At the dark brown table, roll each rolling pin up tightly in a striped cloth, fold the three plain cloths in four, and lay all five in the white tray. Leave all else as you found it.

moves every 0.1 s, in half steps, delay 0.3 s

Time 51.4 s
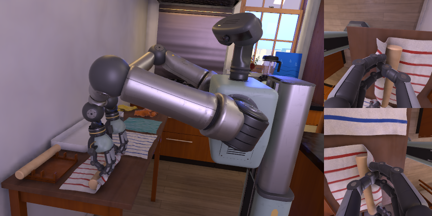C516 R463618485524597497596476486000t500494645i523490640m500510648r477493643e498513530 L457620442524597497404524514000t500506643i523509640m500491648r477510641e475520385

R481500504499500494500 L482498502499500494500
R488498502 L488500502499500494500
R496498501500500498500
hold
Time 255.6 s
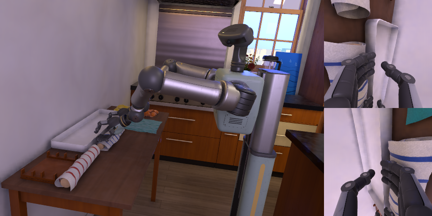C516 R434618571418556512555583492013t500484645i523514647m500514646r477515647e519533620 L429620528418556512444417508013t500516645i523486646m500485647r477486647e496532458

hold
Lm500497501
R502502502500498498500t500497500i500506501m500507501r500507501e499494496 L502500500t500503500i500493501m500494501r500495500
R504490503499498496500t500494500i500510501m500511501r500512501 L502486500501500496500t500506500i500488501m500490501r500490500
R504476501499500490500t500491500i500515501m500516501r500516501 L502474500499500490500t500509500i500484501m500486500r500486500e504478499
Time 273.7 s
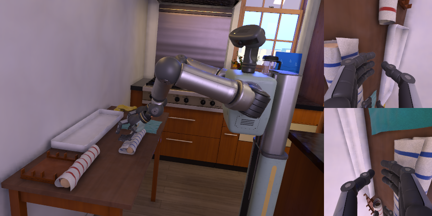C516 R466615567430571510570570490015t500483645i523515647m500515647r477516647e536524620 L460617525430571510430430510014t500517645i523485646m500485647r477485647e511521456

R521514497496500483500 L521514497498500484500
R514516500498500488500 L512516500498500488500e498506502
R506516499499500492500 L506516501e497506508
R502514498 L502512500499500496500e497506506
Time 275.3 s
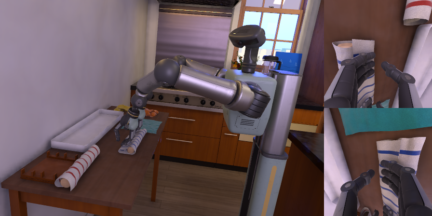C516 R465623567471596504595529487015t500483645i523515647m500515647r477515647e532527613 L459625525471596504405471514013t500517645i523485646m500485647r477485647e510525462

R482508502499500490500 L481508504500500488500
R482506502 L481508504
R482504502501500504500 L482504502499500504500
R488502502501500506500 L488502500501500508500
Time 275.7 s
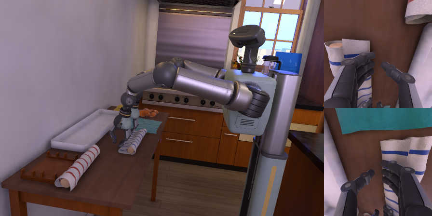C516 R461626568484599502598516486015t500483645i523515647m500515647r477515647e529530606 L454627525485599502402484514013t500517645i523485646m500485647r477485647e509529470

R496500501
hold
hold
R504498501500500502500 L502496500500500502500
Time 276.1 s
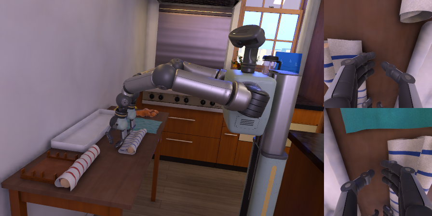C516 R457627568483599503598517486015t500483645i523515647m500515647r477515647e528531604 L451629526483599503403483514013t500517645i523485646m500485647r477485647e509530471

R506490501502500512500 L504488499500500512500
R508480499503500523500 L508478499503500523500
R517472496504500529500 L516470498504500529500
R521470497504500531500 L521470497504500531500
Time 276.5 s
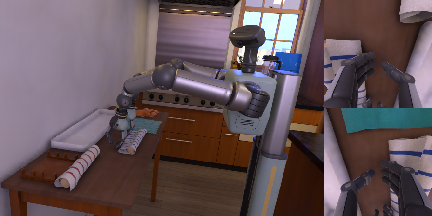C516 R457627568481598503597519486015t500483645i523515647m500515647r477515647e529530607 L451629526481598503403481514013t500517645i523485646m500485647r477485647e509529469

R525472497504500531500 L525472497506500531500e509474465
R525476495504500531500 L527476498506500531500e508478473
R531480496504500531500 L529478496504500533500
R533484496504500533500 L533484494504500533500
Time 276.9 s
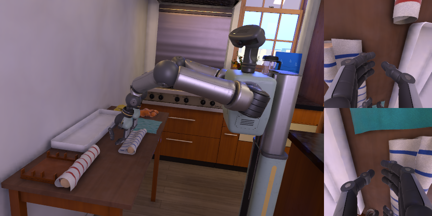C516 R459621568461592506591540487015t500483645i523515647m500515647r477515647e533526616 L453623525460592505409460513013t500517645i523485646m500485647r477485647e510523460

R533492496506500533500 L533490494504500531500
R531498496506500531500e497504496 L531496496504500531500
R527504496504500529500e492506487 L529502498504500529500
R525506495502500527500 L525508497504500527500
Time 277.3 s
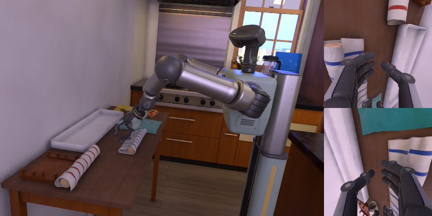C516 R465617567439579509578561489015t500483645i523515647m500515647r477515647e536524620 L459619524439579509422439512013t500517645i523485646m500485647r477485647e511521456

R519510496503500521500 L517512496503498523500
R512512500504500517500 L512514498502498516500
R504514501 L506514501501500508500
R500514500 L500512500
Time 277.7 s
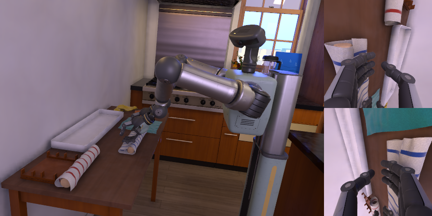C516 R470618566424565510564576491015t500483645i523515647m500515647r477515647e534526618 L464619524424564511436424509013t500517645i523485646m500485647r477485647e510524460

R508508499500500498500 L506508499500500498500
R519506496499500494500m500501500 L517506496499500494500m500499500
R521504497499500492500m500502500 L523504497499500490500i500498501m500498500
R521504497499502490500r500504501 L523504497497500490500i500497501m500497501
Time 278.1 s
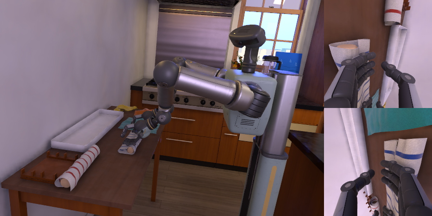C516 R471620566421560511560580492013t500483645i523514646m500513647r477513646e533528617 L465622524421560511441420508012t500517645i523487646m500487646r477486646e509526461

R521506497499502490500i500503501m500504501 L521504497497500490500i500496501m500496501r500497500
R523506497499500490500i500504501m500505501r500505501 L523504497499500490500m500495501r500496501
R523506497497500490500r500506501 L521506497499500490500i500495501
R521506497499500490500i500505501m500506501r500507502 L521506497497500492500m500494502
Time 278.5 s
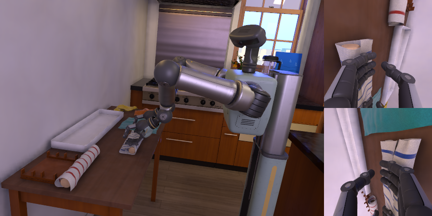C516 R475620566425565511564576491012t500483645i523513646m500512646r477512646e533527617 L469622523425565510435424509011t500517645i523487646m500488646r477487646e510525460

R521508497499500490500i500505501 L521506497497500492500i500494502m500494502r500495501e502494500
R523508497499500492500i500505501m500506502r500508502 L521506495499500492500m500494502r500495501e502494498
R521506497499500494500m500506502 L521506495499500494500i500494502m500494501r500495501
R519506496m500506502r500508502 L519506496r500495501
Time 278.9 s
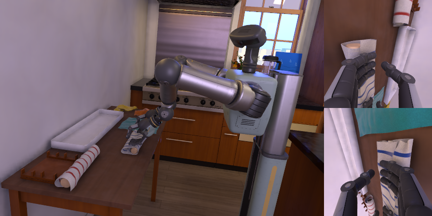C516 R479620565430570510570571490012t500483645i523514646m500513646r477512646e534526618 L473622523430570510430429510012t500517645i523487646m500487646r477487646e510523459

R519506496500500498500i500504501 L517508496500500498500m500495501
R519506496 L519506496500500498500r500496501
R519506496500500498500r500507502 L519506494
R521506497e496496487 L519506496i500495501
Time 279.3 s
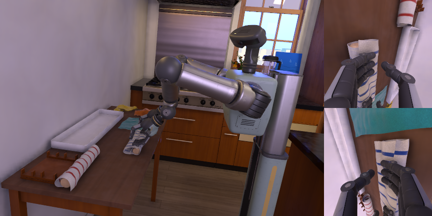C516 R483620564432573509572568489014t500483645i523515646m500515647r477514646e535525618 L477622522432573509428432511014t500517645i523485647m500485646r477485646e511522459

R521506497500500498500 L519506496498500498500
R519506496 L519506496r500497501
R512506498i500504502 L513506496500500498500
hold
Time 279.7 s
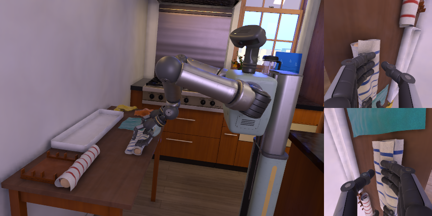C516 R487620564433574509573568489014t500483645i523515646m500515647r477515646e534524617 L481622522433574509427432510014t500517645i523485647m500485646r477484646e511522461

Lr500497502
Li500494502
R502504498500500498500 L500504498
R502494498501500496500 L502492498498500498500m500496502r500497501
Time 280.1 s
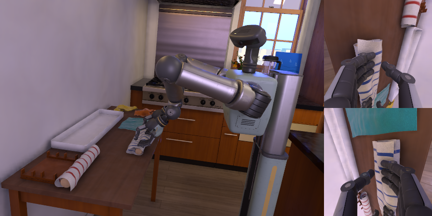C516 R489620564433574509573568490014t500483645i523515647m500515646r477515646e534524616 L483622521434574510427433510014t500517645i523485646m500485646r477485646e511522461

R502482498499500494500 L504480497499500496500
R510480497499500492500 L512480498499500492500m500499501r500499500
R523486497500500488500i500498499m500498499r500498500 L523488497500500488500i500503499m500503499r500502499
R529496496498500486500i500497499m500496499r500495499 L529496496498500486500i500504499
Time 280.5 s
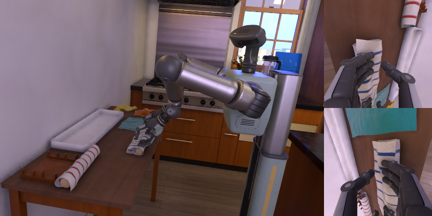C516 R489618564435576509575565489018t500483645i523518648m500518648r477519648e535522617 L483620521435575509425434511017t500517645i523481648m500482648r477483648e511520460

R529502496496500483500 L531504496496500483500i500505499
R527512496498500484500i500498499 L527512498498500484500i500503499
R523518497498500486500r500498499 L523518497498500486500
R519520496499500490500 L517520496499500490500e498508500
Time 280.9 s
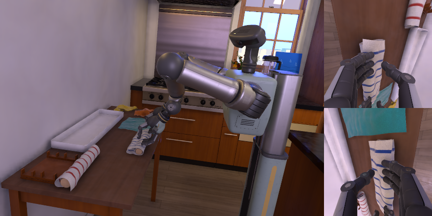C516 R494617563443582508581557488016t500483645i523516647m500516647r477517647e536520619 L488619520443582508419443512015t500517645i523483647m500484647r477484647e512518457

R512520498499500494500 L512518498499500494500
R508512499 L508512499
L504504501
hold
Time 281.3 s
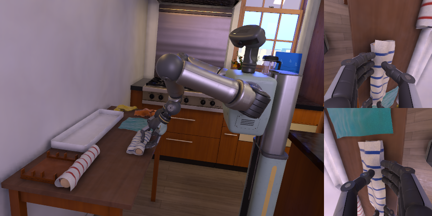C516 R498622562450586507586550488015t500483645i523515646m500515647r477515647e536523620 L492624520450586507414450512015t500517645i523485647m500484647r477484647e512520457

hold
hold
hold
R500500498
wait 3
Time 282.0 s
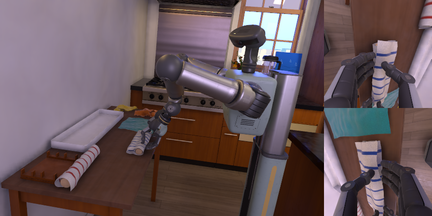C516 R498622562451587507586550488015t500483645i523515646m500515647r477515647e536523620 L492624520451587507414450512015t500517645i523485647m500484647r477484647e512520457

R503498496502500502500t500497500i500504500m500503500r500504500 L504500497502500502500t500503500i500497500m500498500r500497500
R501498494501500504500t500493500i500507500m500507500r500507500 L505500495501500504500t500507500i500493500m500494500r500494500
R501500496501500504500t500490500i500510500m500510500r500510500 L503500496501500504500t500510500i500490500m500491500r500491500
R500502500499500504500t500488500i500511500m500511500r500511500 L500500500499500504500t500512500i500488500m500489500r500489500
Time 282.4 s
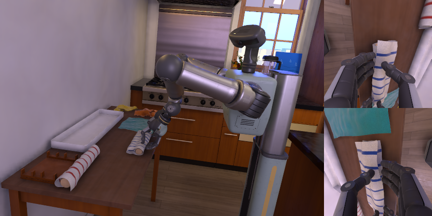C516 R498623562450586507585550488015t500483645i523516646m500516647r477515646e535523619 L492624520450586507415450512015t500517645i523485647m500484647r477484647e511520457

R498504500499500504500 L498502502499500506500
R498504502501500506500m500505500 L498504502501500506500
R498504502 L498504500501500504500
R496504499501500504500 L496504499501500504500
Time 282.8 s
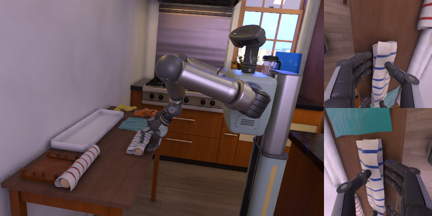C516 R497623561447585507584553488037t500472645i523527647m500527647r477527647e535524618 L492625519447584507416446512037t500528645i523473647m500474647r477473647e511521458

R494502499501500506500 L494502501501500504500
R494502499 L494502501499500504500
R492502501 L494502501
R492500503 L492502501500500502500
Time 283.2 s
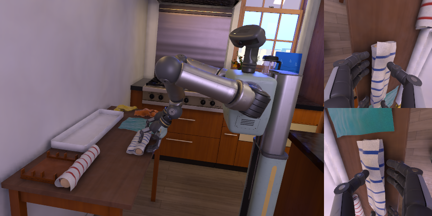C516 R496624562444583508582556489042t500469645i523529647m500529647r477529647e534525617 L491626520444583508418444511041t500531645i523471647m500472647r477471647e511522458

R492500501 L492500501
R494498499 L494498501
R494496499500500502500 L494496501
R496494501 L496494499
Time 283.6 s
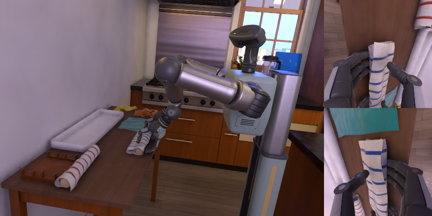C516 R493625562444582508581557489042t500469645i523529647m500529647r477529647e534526618 L488626520443582508419443512041t500531645i523471647m500472647r477471647e511523459

R498492500 L498490500
R500488500 L500488500
R500484500 L500486500
R498482500 L498484500
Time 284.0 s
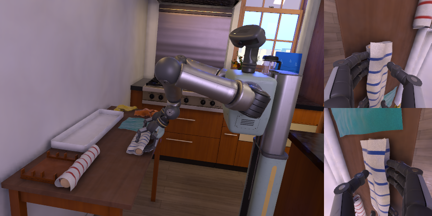C516 R492624562443582508581557489042t500469645i523529647m500529647r477529647e534525618 L487625520443582508419443512041t500531645i523471647m500472647r477471647e511522458

R494482499e504486501 L494482501
R490484501 L490482501
R486484502500500498500 L488484502500500498500
R482484502499500496500 L484484502501500496500
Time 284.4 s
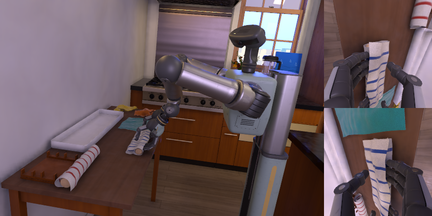C516 R491620562443582508581558489042t500469645i523529647m500529647r477529647e535523618 L486622520443582508419443512041t500531645i523471647m500472647r477471647e511520457

R479488503499500496500 L479486503499500496500
R477490503499500496500 L475490503499500496500
R473492502499500496500 L473494504501500496500
R471496504501500496500 L471496504501500496500
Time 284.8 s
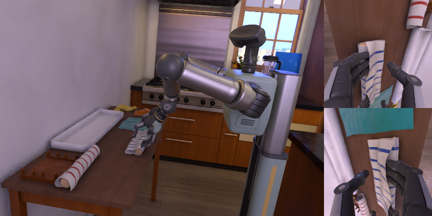C516 R487618563445583508582556488042t500469645i523529647m500529647r477529647e536522620 L482619521445583508418445512041t500531645i523471647m500472647r477471647e512519454

R469500504501500496500 L469498504499500496500
R465504503499500496500 L465502503499500496500e499502504
R465506505499500496500 L465506505501500496500
R465508505501500496500 L465508505501500496500
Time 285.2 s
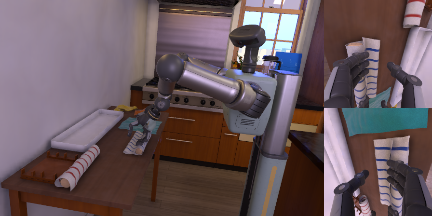C516 R480617564448585508584552488042t500469645i523529647m500529647r477529647e537522621 L475619522448585507416448512041t500531645i523471647m500472647r477471647e512520453

R467510504 L467512504
R469514504 L469514502
R471514506e493510491 L469512504
R473512504 L471512504
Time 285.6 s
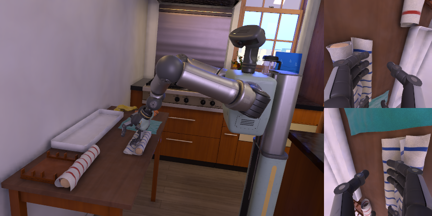C516 R472619565451587507586550488042t500469645i523529647m500529647r477529647e535525620 L467621523451587507414450512041t500531645i523471647m500472647r477471647e511522454

R484506502 L486508502
hold
hold
hold
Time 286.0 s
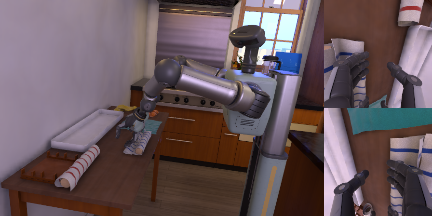C516 R466622566451587508586550488042t500469645i523529647m500529647r477529647e534527618 L461624524451587507414450512041t500531645i523471647m500472647r477471647e510524455

hold
hold
R509496507498500488500 L508496503497500490500
R517494512495500477500 L515496506495500477500
R519498509496500471500 L518498504496500471500
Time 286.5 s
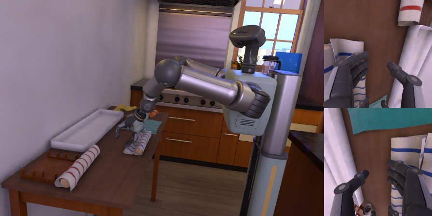C516 R466622566450587508586550488042t500469645i523529647m500529647r477529647e534527618 L461624524450587507414450512041t500531645i523471647m500472647r477471647e511524455

R520504503496500469500 L520506501496500469500
R517510496496500469500 L516512498496500467500
R515516496496500469500 L513518496496500469500
R510520497496500473500 L510520497496500473500
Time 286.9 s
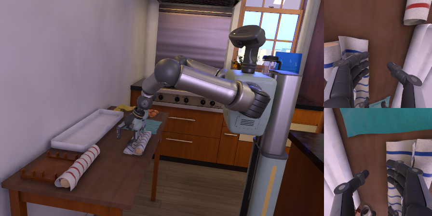C516 R470622568466594505593534487042t500469645i523529647m500529647r477529647e534526618 L465624525466594505407466513041t500531645i523471647m500472647r477471647e510524458

R508520499497500477500 L508520499497500477500
R506518499498500484500 L506516501498500484500
R504512499 L504514499499500492500
R504508501500500498500 L504510499
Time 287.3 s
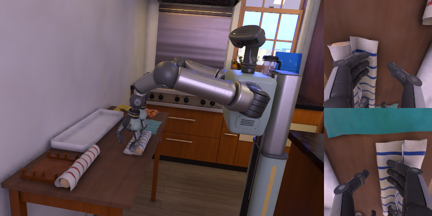C516 R473627567487599502598513486042t500469645i523529647m500529647r477529647e531530613 L467628524487599502402487514041t500531645i523471647m500472647r477471647e509528463

R502506500 L504506499
R498502500 L500502500
R496500501 L496500499
R492498501 L490500501
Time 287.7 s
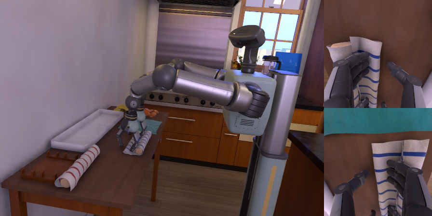C516 R473630567493600501599507486042t500469645i523529647m500529647r477529647e530531612 L468631524493600501401493514041t500531645i523471647m500472647r477471647e509530464

R486498502 L486500502m500499499
R480498501500500502500 L482500502500500502500
R480498501499500504500 L478498501499500504500
R477496503501500506500 L477498503501500504500
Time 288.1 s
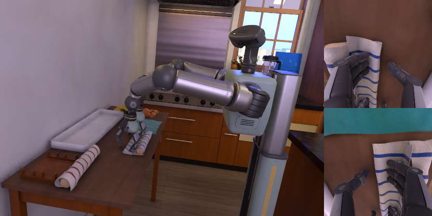C516 R471630567493600501599507486042t500469645i523529646m500529647r477529647e530532610 L466631524493600501401493514042t500531645i523471647m500471647r477471647e509531466

R475496505 L477498503501500506500
R477498503501500504500 L475498503
R477498503501500506500 L475498503501500506500
R477496505501500506500 L477498503501500506500
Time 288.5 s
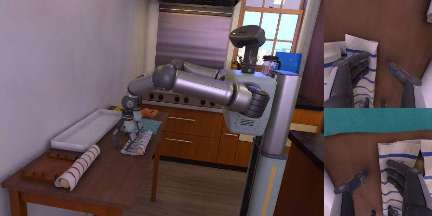C516 R466630568490600501599510486042t500469645i523529647m500529647r477529647e529532608 L461631525491600501401491514042t500531645i523471647m500471646r477471647e509531468

R481496504499500504500 L482498502i500501500
R490498501 L490498501499500504500
R498498500500500502500
hold
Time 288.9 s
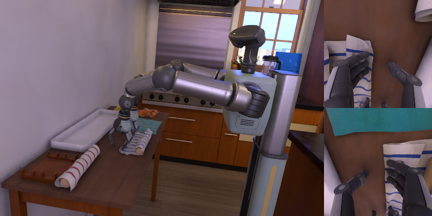C516 R461629569487599502598513486042t500469645i523529647m500529647r477529647e528533606 L455631526487599502402487514042t500531645i523470647m500471646r477471647e509532471

hold
hold
hold
R506490499 L504490499e501492506
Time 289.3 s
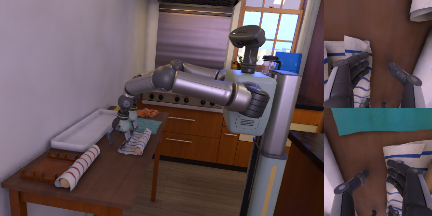C516 R459629569486599502598514486042t500469645i523529647m500529647r477529647e528533606 L454631526486599502402486514042t500531645i523471647m500471646r477471647e509532471

R510482497 L508482499r500500499
R525482497500500498500 L518482498500500498500
R541488495501500496500 L529488496501500496500r500499500
R547496492499500494500 L533494494499500494500r500500501
R547504492499500492500e503496506 L535504495499500492500
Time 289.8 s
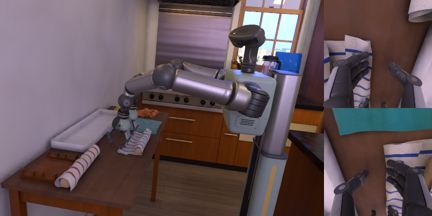C516 R461627569486599502598514486042t500469645i523529647m500529647r477529647e529531608 L455629526486599502402486514042t500531645i523471647m500471646r477471646e509529470

R537510497499500492500 L529510496499500492500
R525512497499500494500 L521512497
R514512498 L512512500
R506510499 L508510499500500498500
